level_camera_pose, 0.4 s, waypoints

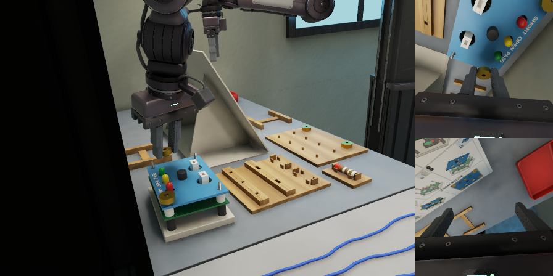R 15 110 1053, 0 100 0, 10 0 99, 110. L -100 219 539, -18 96 23, -77 1 -64, 24. Base. Camera 322, -3 36 93, 100 9 0
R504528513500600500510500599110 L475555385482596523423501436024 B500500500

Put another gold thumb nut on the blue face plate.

L468556384480594528418500443000
